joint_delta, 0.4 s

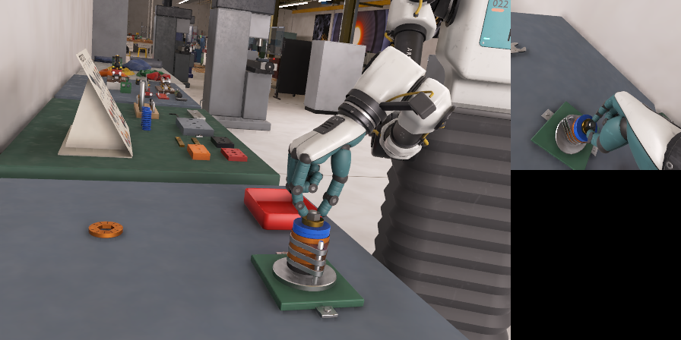R joints 22 0 92 -31 -91 50, 506 -317 117, 0 -1 -100, 54 -84 0, 7, tips 15 31 123, 16 62 124, 7 43 73, -9 40 65, -21 39 59. Torso joints 414. Base. Camera 1173 -292 333, -95 -17 -25, -20 97 11

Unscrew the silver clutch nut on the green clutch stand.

R500500497500501500493t505537482i506467483m500500495r499500495l500500496 B500500500
